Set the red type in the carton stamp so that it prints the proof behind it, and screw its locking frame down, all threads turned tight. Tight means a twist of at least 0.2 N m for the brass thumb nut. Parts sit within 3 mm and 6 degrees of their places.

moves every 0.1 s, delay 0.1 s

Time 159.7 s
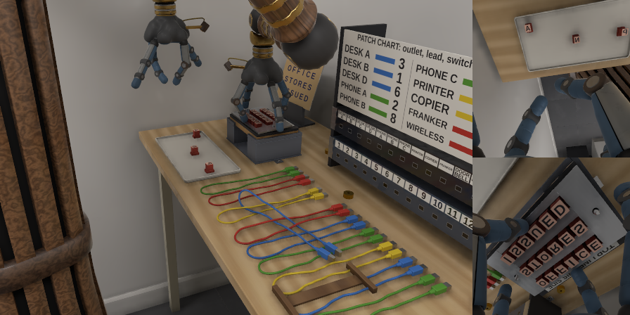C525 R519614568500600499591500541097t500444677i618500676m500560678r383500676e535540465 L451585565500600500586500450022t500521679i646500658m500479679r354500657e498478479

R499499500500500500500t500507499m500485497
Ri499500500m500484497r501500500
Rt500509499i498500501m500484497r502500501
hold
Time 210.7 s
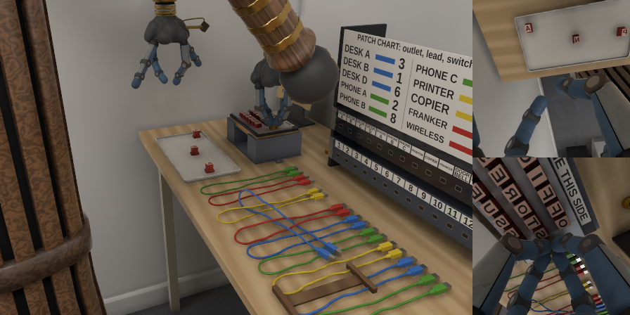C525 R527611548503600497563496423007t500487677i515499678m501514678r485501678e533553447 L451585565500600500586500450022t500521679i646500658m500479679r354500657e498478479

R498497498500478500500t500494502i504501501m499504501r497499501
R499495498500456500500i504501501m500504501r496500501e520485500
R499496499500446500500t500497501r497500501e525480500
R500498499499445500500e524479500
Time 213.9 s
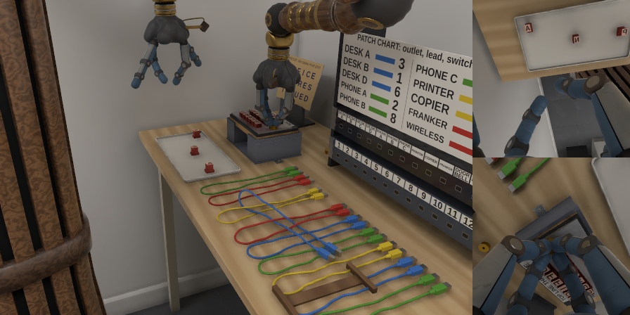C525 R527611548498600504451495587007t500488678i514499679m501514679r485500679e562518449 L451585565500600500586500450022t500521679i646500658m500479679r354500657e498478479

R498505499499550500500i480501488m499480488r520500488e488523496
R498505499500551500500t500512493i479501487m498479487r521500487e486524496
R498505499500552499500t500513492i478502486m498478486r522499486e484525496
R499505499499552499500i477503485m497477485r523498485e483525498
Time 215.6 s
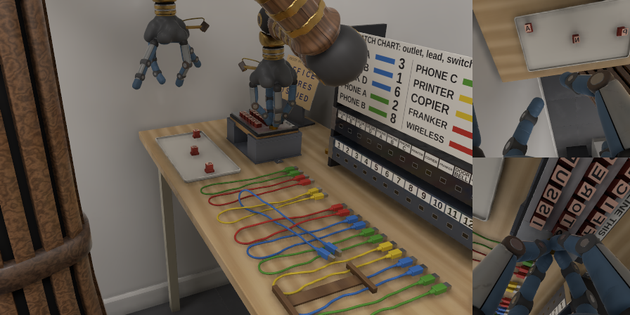C525 R527611548504600501599496511006t500488678i514495678m506514679r485504679e544544446 L451585565500600500586500450082t500552687i635500667m500450687r366500667e498478479

Lt500545491m500453491r519500509
Lt500525493
hold
Lt500503499
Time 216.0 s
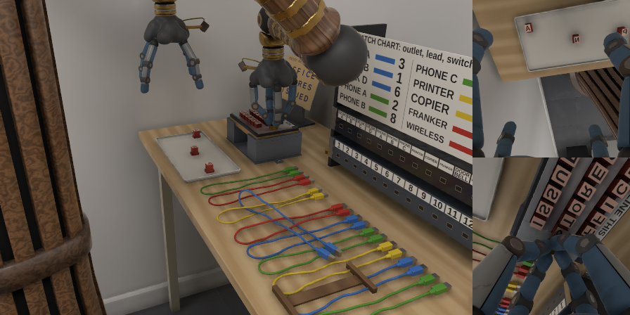C525 R527611548504600501599496511006t500488678i514495678m506514679r485504679e544544446 L451585565500600500586500450194t500607680i611500679m500393680r389500679e498478479

hold
Ri472504481m496472481 Lt500493500i496500500m500503500r504500500
R499504499t500511493i480504487m496480487r520496487 Lt500487500i491500500m500509500r510500500
R499503499t500500498i494504496m496494496r506496496 Li488500500m500512500r511500500
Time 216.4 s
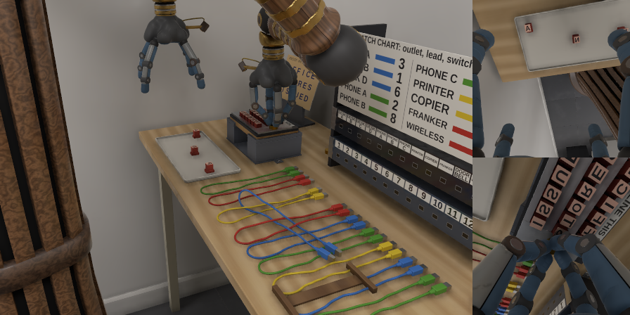C525 R527611548504600501599496511006t500488678i514495678m506514679r485504679e544544446 L451585565500600500586500450195t500608679i609500679m500392679r391500679e498478479

R499502499t500494501i503504500m496504500r497496500 Lt500492500i489500500m500511500r511500500
R499500499t500493501i505504500m496505500r496496500 Lt500495500i489500500m500511500r511500500
R499498498t500495502i505505501m495506501r495495501 Lt500495500i489500500m500511500r511500500
R499494499t500495501i507505502m497505501r495498501 Lt500495500i489500500m500511500r511500500
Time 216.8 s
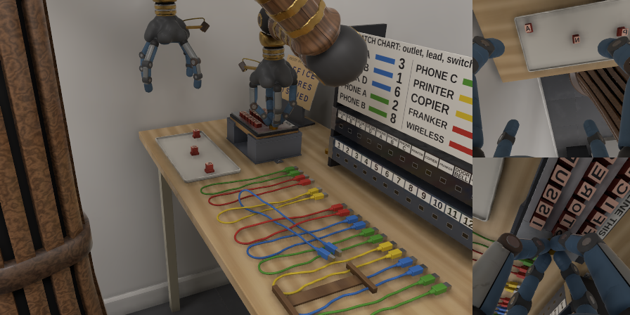C525 R527611548504600500599496510013t500483678i516497678m502516678r484501678e544544446 L451585565500600500586500450168t500594679i594500679m500406679r406500679e498478479

R499486499t500495500i507503501m499505500r495500500 Lt500494500i489500500m500511500r511500500
R499479495500500500500t500497500i503500500m500503500 L501499500t500493500i489500500m500511500r511500500
R502473479500496500500t500493500i506499500m500507500r493500500e512495484 L508498499t500492500i489500500m500511500r511500500
R504470460500491501500t500489500i511499500m500511500r488500500e517496468 L520496498t500491500i489500500m500511500r511500500
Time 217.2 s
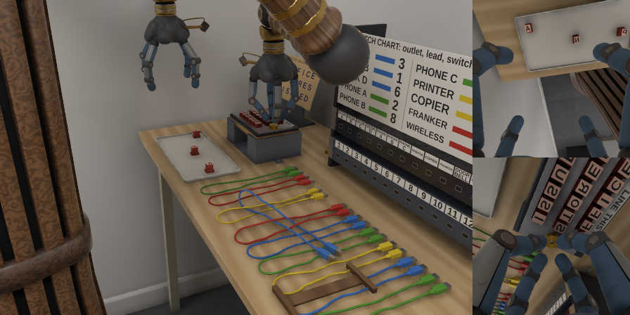C525 R527606547504600500599496510025t500478679i523501679m500522679r478500678e545543445 L451585565500600500586500450147t500587679i580500679m500420679r420500679e498478479

R506474444499483501500t500485500i515499500m500516500r484500500e519497454 L538497496500499500500t500491500i488500500m500512500r512500500
R507481436498475501500t500483500i518500500m500518500r482500500e519495446 L554499495500498500500t500491500i488500500m500512500r512500500
R507487433498471502500t500483500i518500500m500519500r482500500e518491442 L562502495500498501500t500491500i488500500m500512500r512500500
R506489433498470502500t500483500i518500500m500518500r482500500e517486439 L565504495500498500500t500491500i488500500m500512500r512500500
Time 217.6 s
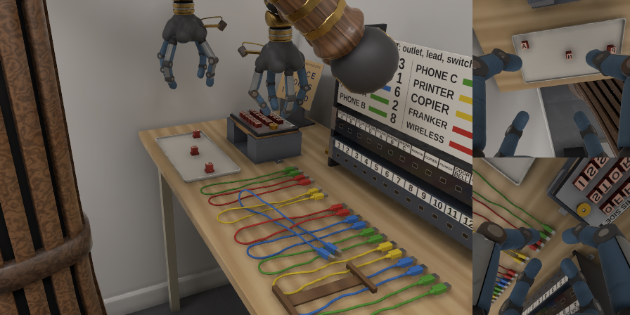C525 R530594522503600502592497539063t500458679i540500679m500541678r459500678e555541418 L471584564500600500587500451118t500574679i564500679m500436679r436500679e496471471

R506490434497469502500t500483500i518500500m500518500r482500500e516481438 L565507496500498499500t500489500i487500500m500513500r513500500
R506491434497469502500t500483500i518500500m500518500r482500500e514476438 L564507497500498499500t500488500i487500500m500513500r513500500
R506491433498469501500t500483500i519500500m500518500r482500500e510472435 L563508497500498499500t500487500i487500500m500513500r513500500
R506492433498469501500t500483500i519500500m500518500r482500500e507467433 L564509496501498499500t500487500i487500500m500513500r513500500
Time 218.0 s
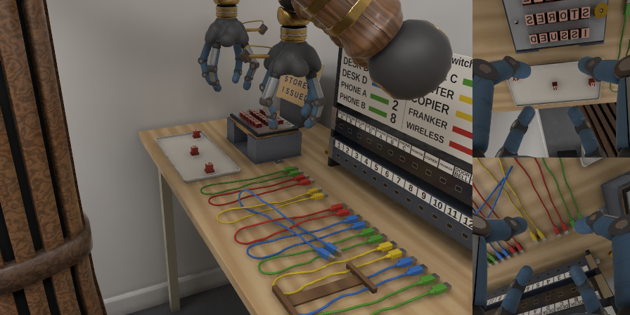C525 R533591497501600501569499573102t500439679i560500679m500560679r440500678e559534397 L496587562499600499589501454092t500562680i550500679m500450679r449500679e496471469

R506492432498469501500t500483500i518500500m500518500r481500500e503462432 L564511495501498499500t500486499i487500499m500513499r513500499
R506493432498470500500t500483500i518500500m500518500r482500500e498458432 L563513495500498498500t500486499i487500499m500513499r513500499
R506493434499471500500t500483500i518500500m500518500r482500500e491455433 L562514496500498498500t500487500i493500500m500506500r511500500
R506494438499474501500t500483500i518500500m500518500r482500500e486454437 L562516497500498498500t500488500i495500500m500505500r505500500
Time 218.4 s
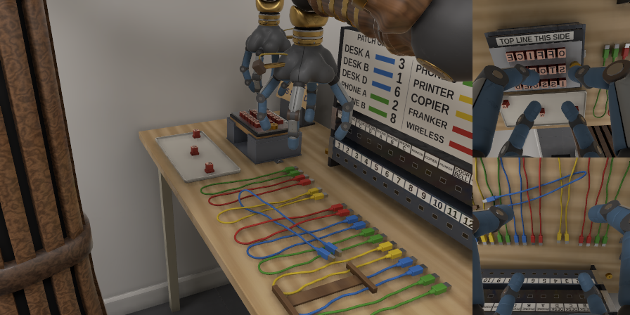C525 R537587464501600501524499597153t500413679i586500679m500586679r414500679e559513359 L529592560499600500590501457055t500542679i533500679m500467679r467500679e497477473

R504495447498481501500t500486500i517500500m500518500r482500500 L561520497500498499500t500488500i496500500m500504500r504500500
R503496458498488501500t500489501i515500500m500515500r485500500 L558522497500498499500t500493497i486500495m500514495r513500495
R502497473t500491500 L551525498500498498500t500498500i498500500m500502500r501500500
R500498485500499500500 L544526498t500495499i495500498m500505498r505500498
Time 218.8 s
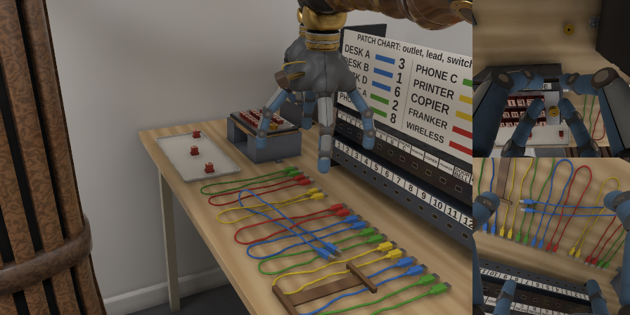C525 R539585444500600500499500600191t500396679i606500679m500606679r393500679e553502342 L553600558498600500592502460036t500529678i527500678m500473678r474500678e497486482

R499499493 L534529499500499498500t500486495i485500492m500515492r515500492e495527538
L522532499t500499500i501500500m500499500r499500500e494527538
L511529500i508500504m500492504r491500504
L502521500t500507504
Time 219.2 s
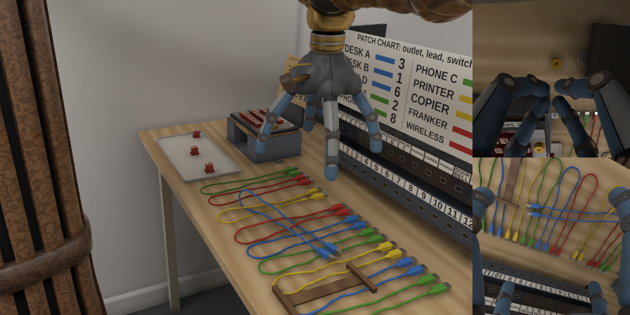C525 R539585440500600500498500600195t500390679i610500679m500610679r390500679e550499338 L569612557498600500592502461017t500520675i516500673m500484673r484500673e495498498

R498499499 L498511500
hold
hold
hold
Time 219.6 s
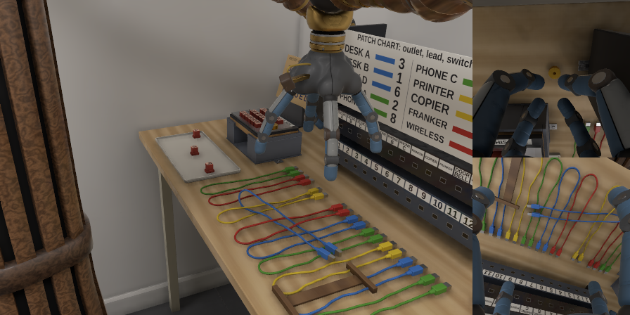C525 R539585440500600500498500600195t500390679i610500679m500610679r390500679e550499337 L570618557499600500592501461035t500528679i527500679m500473679r472500679e494502502

hold
hold
L497499501
R499500501
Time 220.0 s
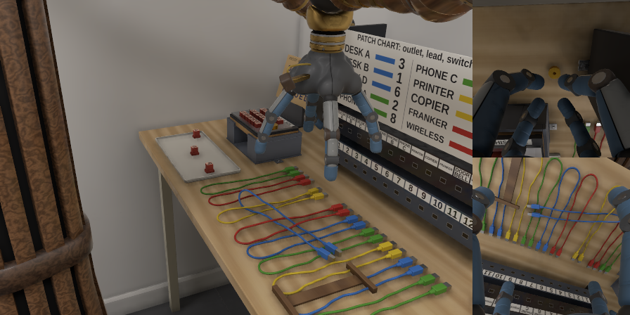C525 R539585440500600500498500600195t500390679i610500679m500610679r390500679e550499338 L570618557500600500592500461035t500528679i527500679m500473679r472500679e494502502

L498498501
hold
hold
hold
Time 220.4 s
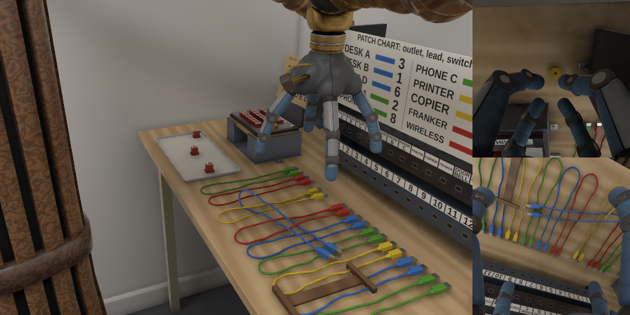C525 R539585440500600500498500600195t500390679i610500679m500610679r390500679e550499338 L570618558500600500592500461035t500528679i527500679m500473679r472500679e494502502

R498502500 L498502499
R498509500e501509501 L498509499e499511505
R498517500e502518501 L497517500e500520504
R499521500e501523501 L498521501e499525503
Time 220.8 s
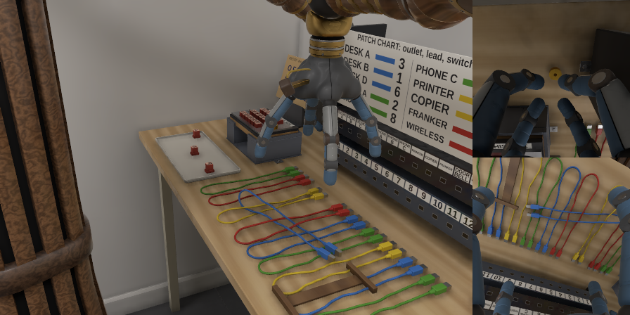C525 R539588440500600500498500600195t500390679i610500679m500610679r390500679e550501338 L570622558500600500592500461035t500528679i527500679m500473679r472500679e494504502

R500520500e501522501 L499519500e499524504
R499515500e501517501 L498514500e499518504
R498507500e501507502 L498506500
Re500502501
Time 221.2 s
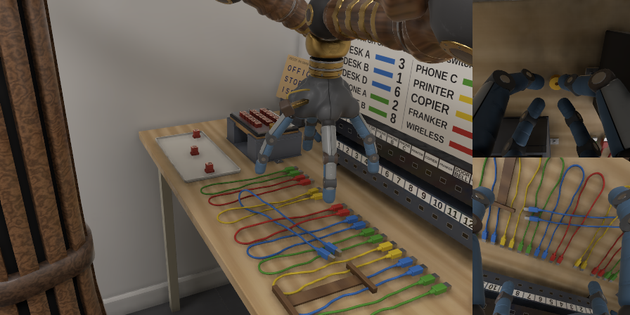C525 R539596440500600500498500600195t500390679i610500679m500610679r390500679e550510338 L570629558499600500592501461035t500528679i527500679m500473679r472500679e494513502

hold
hold
hold
L499508497500499499500
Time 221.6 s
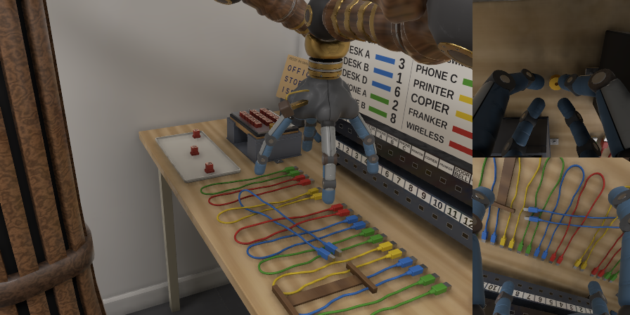C525 R539596440500600500498500600195t500390679i610500679m500610679r390500679e550510338 L570629558500600500592500461035t500528679i527500679m500473679r472500679e494513502

L500516495
L499516496
R498499500 L499511499t500496500i497500500m500503500r503500500
L498506500t500490500i492500500m500508500r509500500
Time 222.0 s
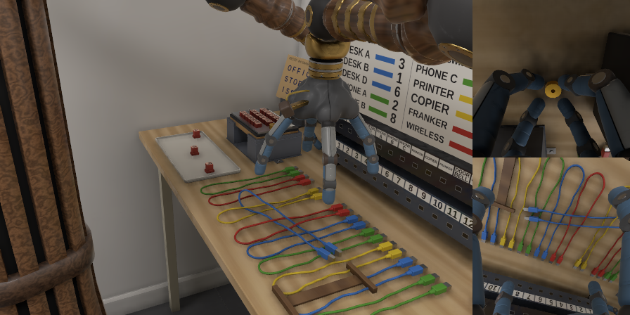C525 R539596440500600500498500600195t500390679i610500679m500610679r390500679e550510338 L571635556500600500593500462035t500527679i527500679m500473679r472500679e493517504

L498502499t500488500i488500500m500512500r512500500
Lt500497498i495500498m500505498r505500498
Lt500498497i497500497m500505496r504500496
Lm499504496
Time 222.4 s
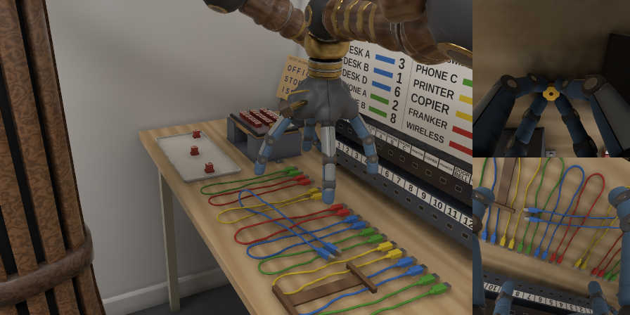C525 R539596440500600500498500600195t500390679i610500679m500610679r390500679e550510338 L571636556500600500593500462022t500520679i521500679m501479679r479500679e492518505

Lr503500498
hold
L498499500
L498496500
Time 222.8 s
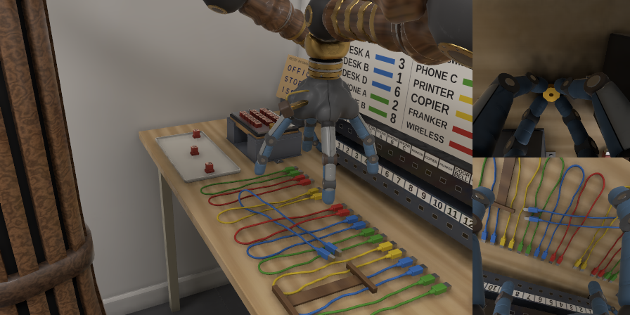C525 R539596440500600500498500600195t500390679i610500679m500610679r390500679e550510338 L571637556500600500593500462022t500520678i521500678m501479678r478500678e492518505

L497492500
L498484499
L497476499
L489465505e508475483
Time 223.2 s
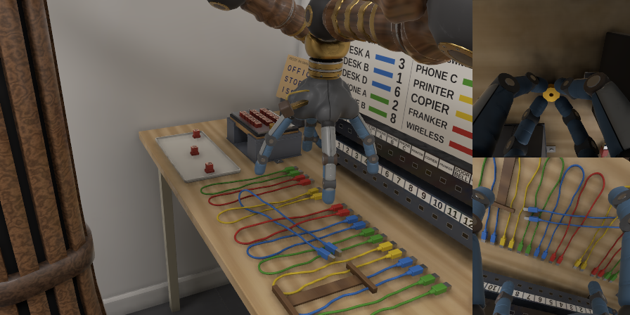C525 R539596440500600500498500600195t500390679i610500679m500610679r390500679e550510338 L570631556501600500593499462022t500520678i520500678m500479678r478500678e494514500

L479457509e510466477
L467457515
L456462521
L449468526500499501500e504475488
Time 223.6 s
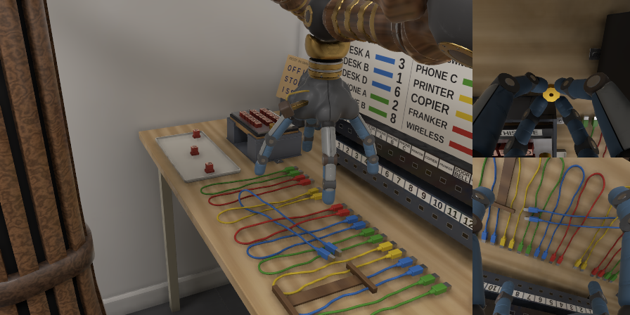C525 R539596440500600500498500600195t500390679i610500679m500610679r390500679e550510338 L560615561501600500593499462022t500520678i520500678m500479678r478500678e497502491

L445474528e503477494
L442479529e503482501
L440483529e502487504
L441488529500499501500e502490510
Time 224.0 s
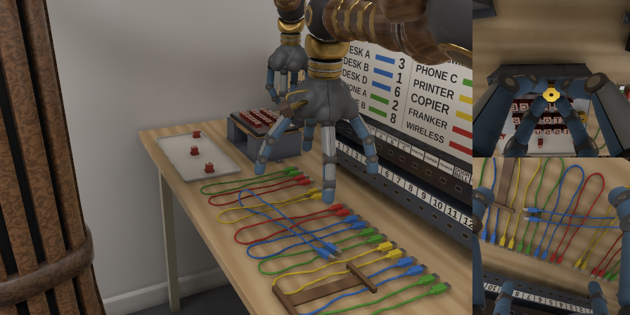C525 R539596440500600500498500600195t500390679i610500679m500610679r390500679e550510338 L534604574502600500593499463022t500520678i520500678m500479678r478500678e498489486

L442493529e502494516
L449500525500499501500
L460508520
L476513512
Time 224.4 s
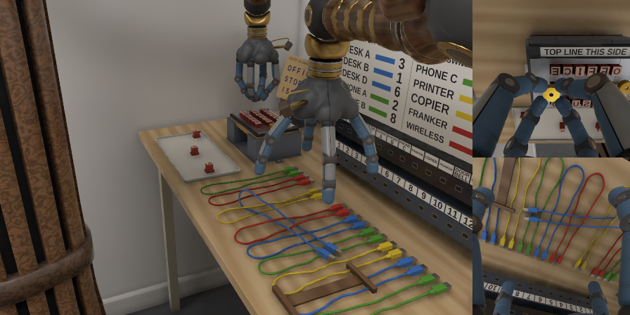C525 R539596440500600500498500600195t500390679i610500679m500610679r390500679e550510338 L514603584501600500593499464022t500520678i520500678m500479678r478500678e499487490

L490513505
L497508500i498499499m498504498r504501498
L499503499
hold
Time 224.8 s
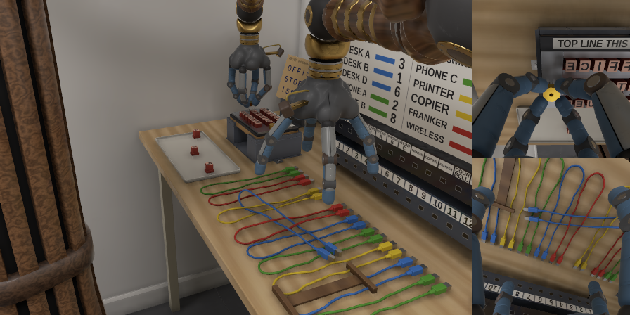C525 R539596440500600500498500600195t500390679i610500679m500610679r390500679e550510338 L510608586501600500593499464022t500520678i520500678m500479678r478500678e499492493

Lt500498499i499500500m499503499r503500499
hold
hold
hold
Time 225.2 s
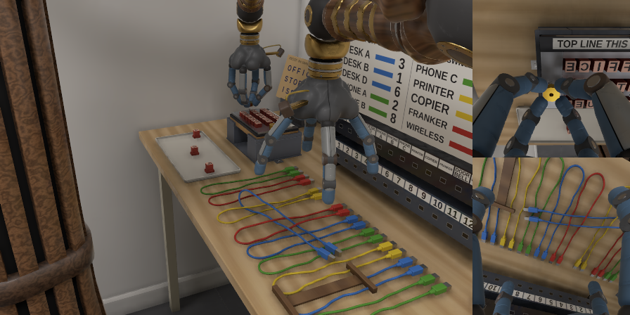C525 R539596440500600500498500600195t500390679i610500679m500610679r390500679e550510338 L510608586501600500593499464022t500520678i521500678m500478678r478500678e499492493

hold
hold
L499499499
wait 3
L499502501
L499505502
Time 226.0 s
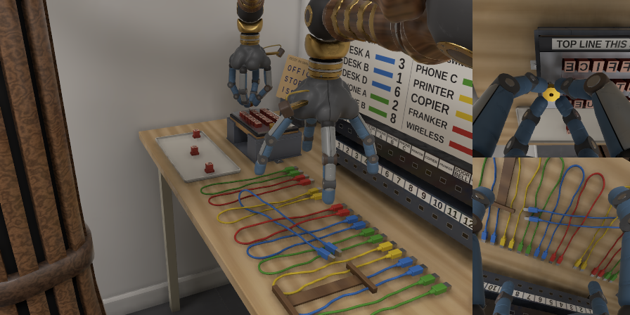C525 R539596440500600500498500600195t500390679i610500679m500610679r390500679e550510338 L510608586501600500593500464022t500520678i521500678m500478678r478500678e499492493

L499506501
L499505500
L498504500
L498504500
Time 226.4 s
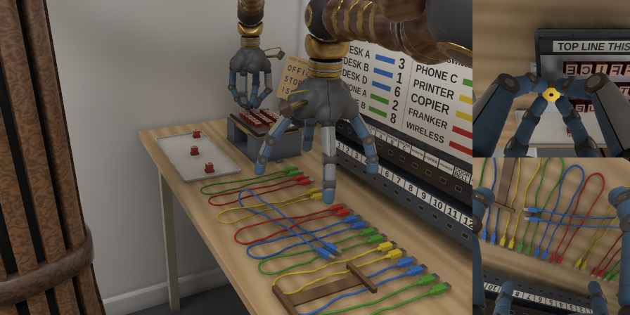C525 R539596440500600500498500600195t500390679i610500679m500610679r390500679e550510338 L511611586501600500593499464022t500520678i521500678m500478678r478500678e499494494

L498503500i499501499m500504498r503499498
L499502500
L499501500
hold
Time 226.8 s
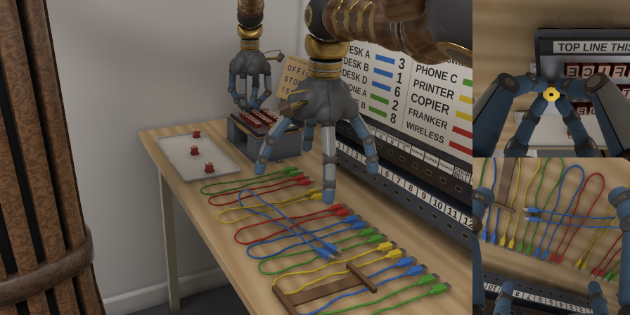C525 R539596440500600500498500600195t500390679i610500679m500610679r390500679e550510338 L510612586500600500593500464022t500520678i521501678m500479678r479500678e498495494

hold
Lt500499500i499500500m500502500r501500500
Lt500499500i499500500m499500500r500500501
L499497500500500501500t500501500i501500500m500499500r499500500e501497504
L499495500t500500499i500500499m500500499r500500499e501495503
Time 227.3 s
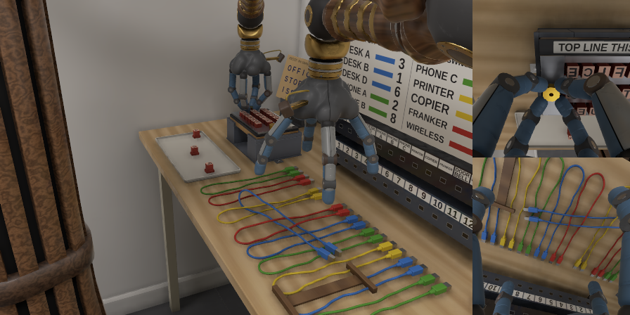C525 R539596440500600500498500600195t500390679i610500679m500610679r390500679e550510338 L510612586500600500593500464023t500521679i521501678m500478679r478500678e498495494

L498491500501500502500t500501499i501500499m500500499r500500499e500498497
L498488499501497504500t500498501i499499501m500499501r501500501
L499492499501480503500i498499501r502500501
L499497500500463501500m500498501r503500501e500500504
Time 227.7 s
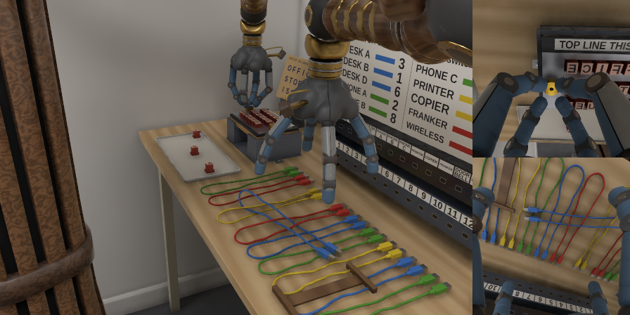C525 R539596440500600500498500600195t500390679i610500679m500610679r390500679e550510338 L510609586496600501595504469024t500520679i522500678m500477679r478500678e499493493

L498499501500455500500t500498499i497500499m500504499r503500499e501497510
L498500501500453500500t500496498i495500498m500508497r505500498
L499500500500453500500t500499500i501500500m500502500r500501500e500499506
L499501500500452500500t500498499i498500499m500502499r503500499
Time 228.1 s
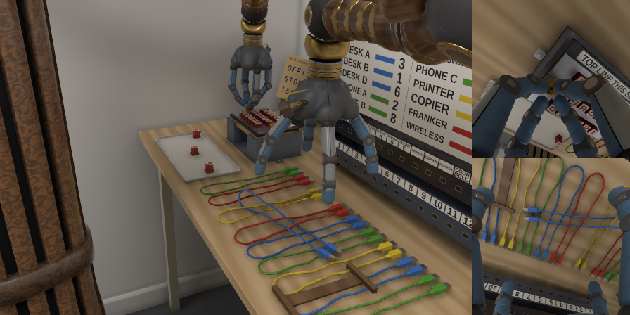C525 R539596440500600500498500600195t500390679i610500679m500610679r390500679e550510338 L510609586496600498593505536016t500517678i517500677m500481678r482500678e499492495

L498503500500452500500t500502500i501500501m500500501r499500501e500499508
L498504500500452500500t500502500
L499501500500452500500t500500501m500499501r499500501e501496508
L498501500500467500500t500497501i496500501m500504501r504500501
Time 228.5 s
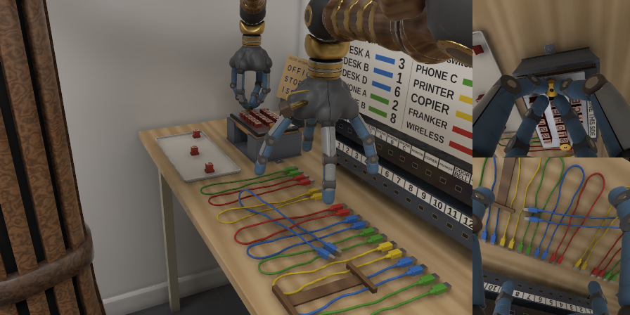C525 R539596440500600500498500600195t500390679i610500679m500610679r390500679e550510338 L510610586498600496545505589018t500518678i519500678m500481678r482500678e499491498

L498500500500487500500t500496500
Lt500495500i495500500m500505500r502500500
Lt500498499i497500498m500503498r503500498
Lt500496498i493500496m500507497r508500496
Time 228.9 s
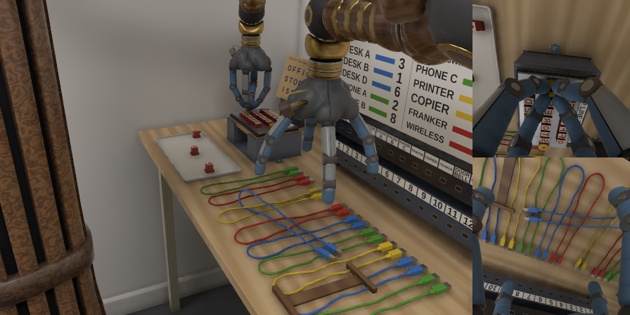C525 R539596440500600500498500600195t500390679i610500679m500610679r390500679e550511338 L510610586499600496526505597008t500514679i514500678m500486678r485500679e499490499

Lt500496498i493500497
hold
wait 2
L499502500500521500500
L499503500500542500500e499508498
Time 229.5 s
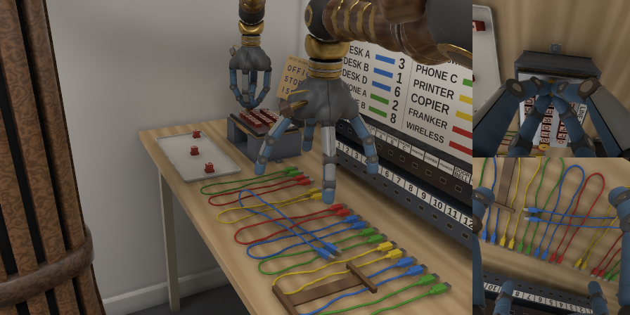C525 R539596440500600500498500600195t500390679i610500679m500610679r390500679e550511338 L510610586498600496537505593006t500513678i514500679m500487679r485500679e499490498

L499504499500549500500
L499504499500550499500e499508496
L499504499499550499500e499507496
L499504499499549500500e499507496
